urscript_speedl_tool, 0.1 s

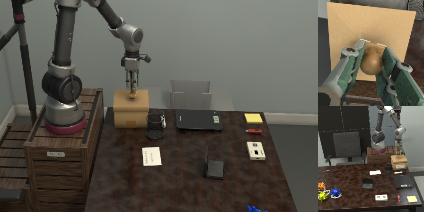R -99 989 1818, 0 100 -1, -15 -1 -99, 28. Camera 1184, 1 52 85, 100 -3 0

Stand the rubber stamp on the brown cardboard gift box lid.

speedl(in_tool([-0.010, -0.009, 0.011, 0.00, 0.00, 0.00]), a=5)
rq_move(209)
